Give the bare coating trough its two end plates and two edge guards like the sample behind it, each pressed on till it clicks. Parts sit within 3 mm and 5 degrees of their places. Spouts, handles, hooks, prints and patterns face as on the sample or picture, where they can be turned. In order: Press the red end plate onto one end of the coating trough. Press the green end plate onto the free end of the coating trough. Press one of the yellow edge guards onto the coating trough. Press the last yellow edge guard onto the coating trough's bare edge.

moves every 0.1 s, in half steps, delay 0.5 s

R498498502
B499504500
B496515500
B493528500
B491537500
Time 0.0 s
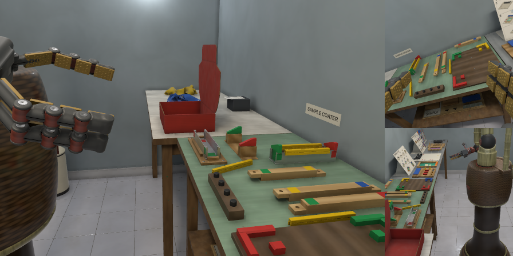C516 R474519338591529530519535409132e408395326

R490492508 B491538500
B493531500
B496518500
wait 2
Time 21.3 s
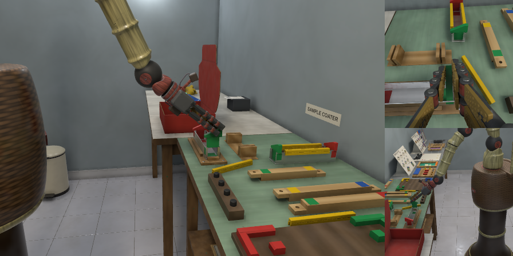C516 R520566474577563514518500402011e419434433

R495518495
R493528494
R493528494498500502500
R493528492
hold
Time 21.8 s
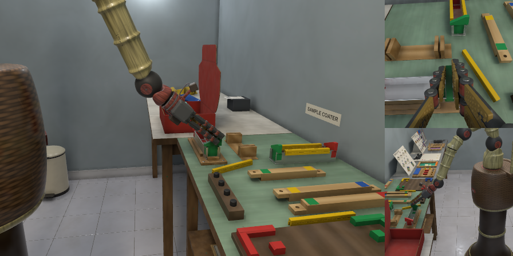C516 R520573474577563514518500402011e421440435

hold
R495514495499500506515
R499502496
R499498496
hold
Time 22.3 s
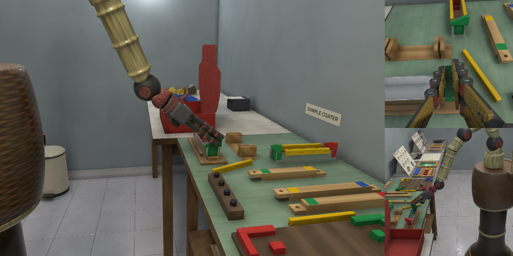C516 R520574474578560514518500402011e422442436

hold
hold
hold
hold
hold
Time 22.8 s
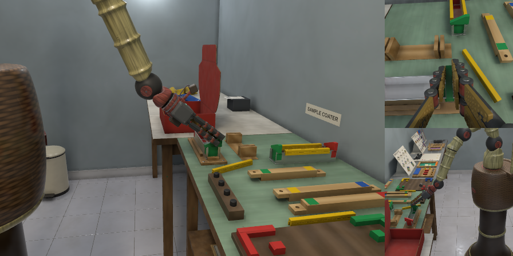C516 R520574474577562514518500402013e421441435

R498488498499500506500
R498480498497500512500
R500470498498500520500
R497470497496498526514
R498466498495494530500
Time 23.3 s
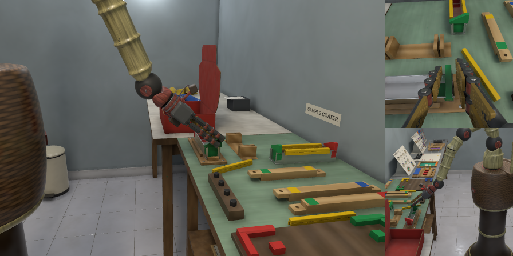C516 R520574474577563514518500402026e421441435

R499466496495492534500
R502468492493488531500
R503472488494486529500
R504482480494484525500
R508488473496484520500
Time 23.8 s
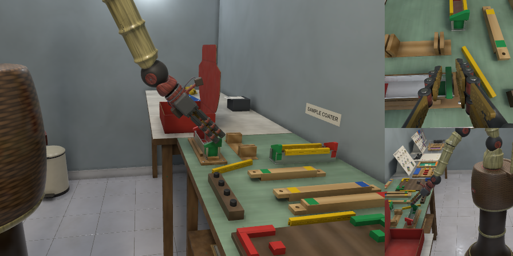C516 R519570474568572512518499402026e424432435

R505496468495484515500
R507498469498484510500
R507504469500486502500
R509506467503486495500
R508504465504486493500
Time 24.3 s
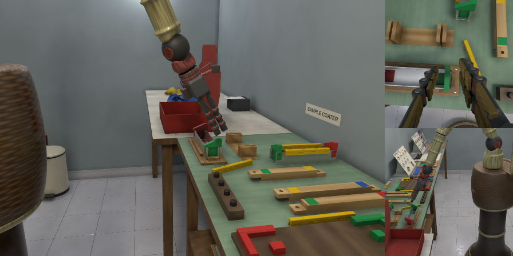C516 R520563472545588513529500404040e440412437

R508506471504488491500
R511508480505492487500
R507512485507494485500
R503510484509494486500
R501510486509494486500
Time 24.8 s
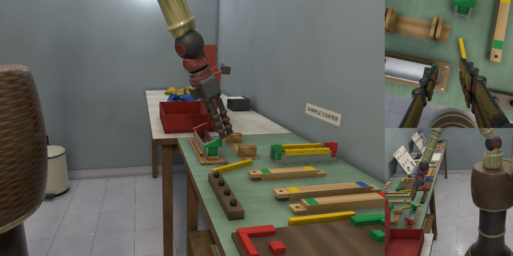C516 R524564464538591518542500409040e445411432

R500506490509496486500e464552480
R502506492507498485500
R503506495507498487500e505516495
R504506493507498487500
R507506487507500485500
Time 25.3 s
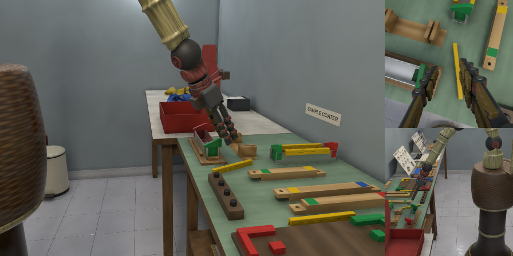C516 R526567459545586526550500413040e431426421

R504516482508498481500
R508512483511498478500
R506514483510498482500
R505510489507500487500
hold
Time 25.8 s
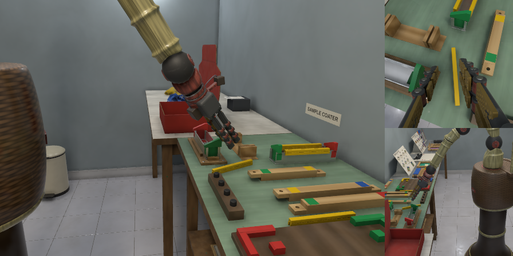C516 R527569457553578533552501415040e426434417

R498498500
R498494500
hold
hold
hold
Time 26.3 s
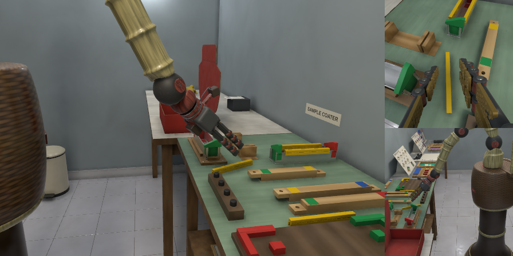C516 R529574453563566540554500416040e429440414

R498498502
hold
hold
hold
R501512504500500498482
R506530510
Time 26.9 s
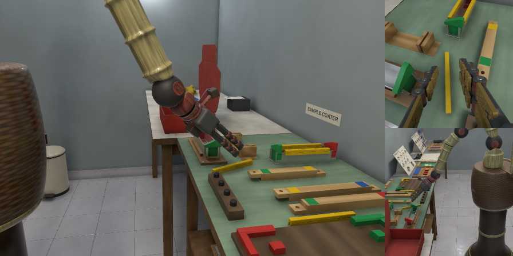C516 R529574453564566540553500415040e429440414

R504550509
R505554505500500500500
R498546502
R496528499
R494512499
hold
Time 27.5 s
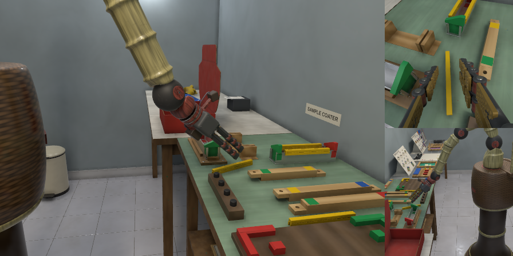C516 R529578454564566540553500415039e431444415

hold
R498498500500500500478
R500498500
hold
hold
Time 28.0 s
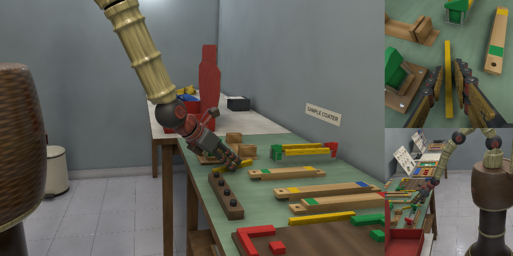C516 R530589455564566540554500416022e434452416

R500496502
hold
hold
hold
hold
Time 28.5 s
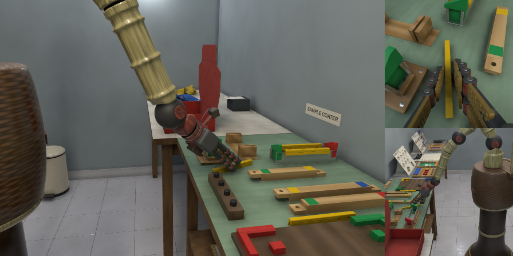C516 R530589455564566540553500415016e434453416

hold
R496478499
R496456499500498500500
R498434502500490500500
R497424503500480500500
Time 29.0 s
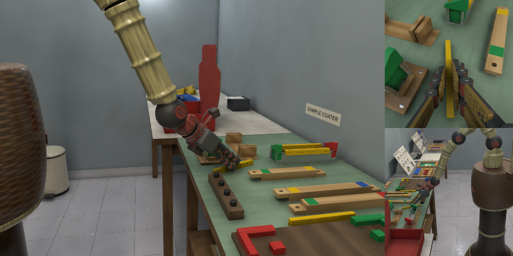C516 R530589455564566540553500415011e434453416

R498424510500470500500
R494432517500464500500
R492446529500462500500
R489456539502460502500
R486470546502460502500
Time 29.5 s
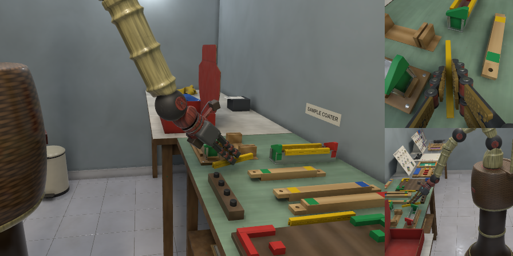C516 R530581455563566542556500417011e433446415

R485478548500460500500
R483488549500460500500
R485490550500460500500
R483496549500460500500
R485496550502460500500
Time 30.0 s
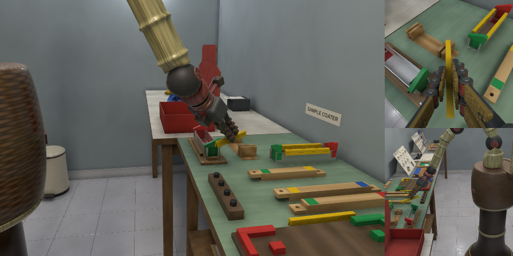C516 R529566461548566559578500437011e439432412

R484496552502462500500
R484496554500462500500
R482496555500462498500
R481498559500462500500
R481504559500464500500
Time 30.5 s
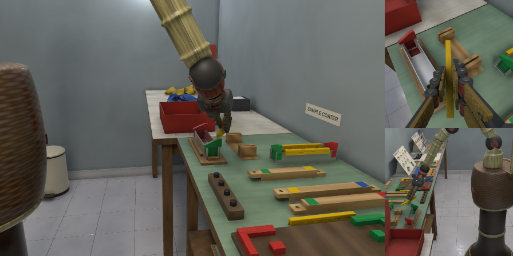C516 R525563474524566571595500469011e448432414

R486514556500470500500
R490524537502482498500
R493528515
R496516501
hold
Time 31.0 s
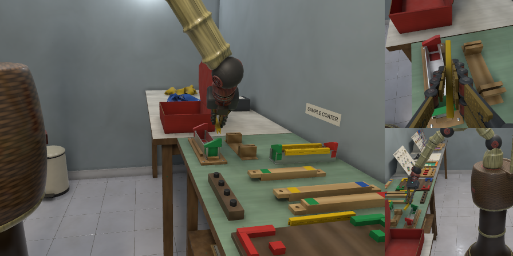C516 R522563488497566575600500504011e456438421

hold
hold
R497510497498502500500
R495522493496502499500
R495524493
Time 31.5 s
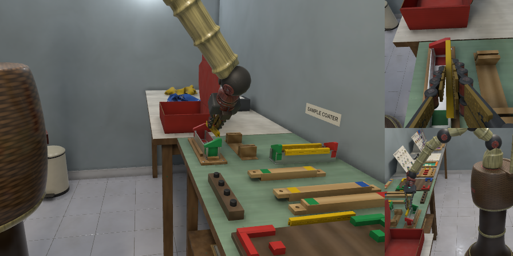C516 R520570497486565574598500518011e459447426

R498516498
R498514500
R496512499
R496512499
R496512499
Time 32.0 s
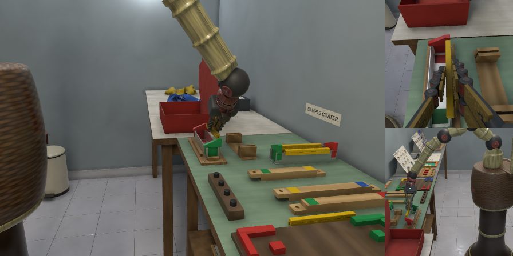C516 R520572496487566574598500517011e459448426

R494514499
R490516498
R490516498
R490516498
hold
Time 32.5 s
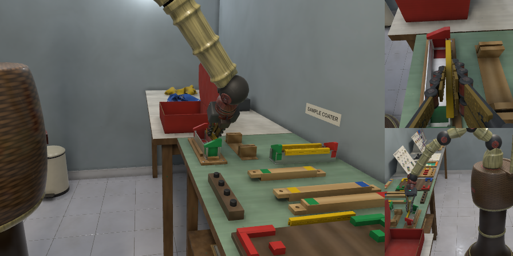C516 R520577495487567573598500517011e460452426

Re513502507
Re512502509
hold
hold
R495508497498500502515
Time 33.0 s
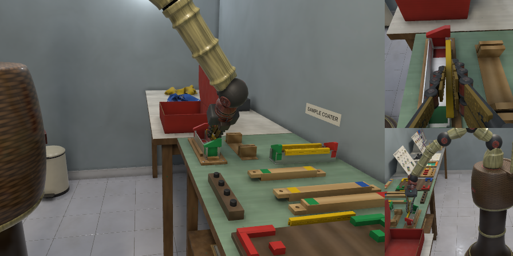C516 R520578496488566574598498517011e461454426

R497500497
R498498498
hold
hold
hold
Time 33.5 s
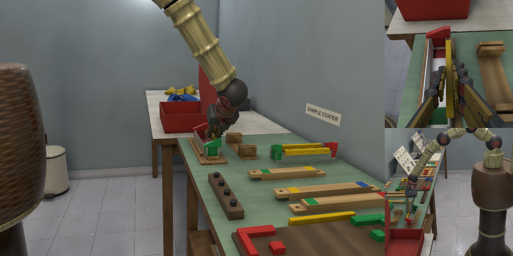C516 R519578496488566574598499517011e462453427

hold
hold
hold
hold
R498478500
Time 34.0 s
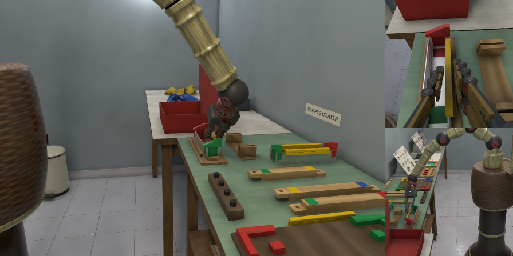C516 R520579496487566574598500517024e462453426

R498458498500502500514
R502432490500508498500
R505422477500516500500
R519436449500524500500
R530466419500530500500
